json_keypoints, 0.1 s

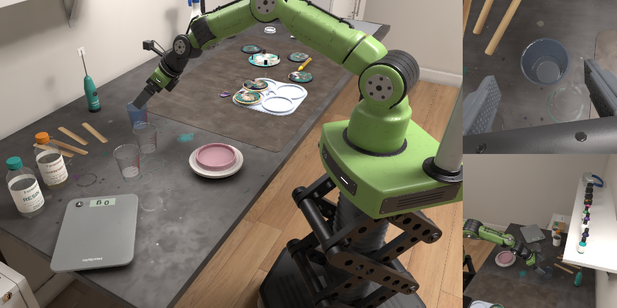R 541 -421 116, 59 -32 -75, -48 -88 -1, 94. Camera 561 700 691, -20 -78 -59, -97 25 -1
{"arm": {"points": [471.1, -383.4, 205.4, 568.7, -371.2, 116.1, 514.1, -471.2, 115.5]}}

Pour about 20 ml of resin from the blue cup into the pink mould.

{"arm": {"points": [478.4, -385.8, 194.8, 574.9, -374.3, 104.2, 519.4, -473.9, 104.2]}}
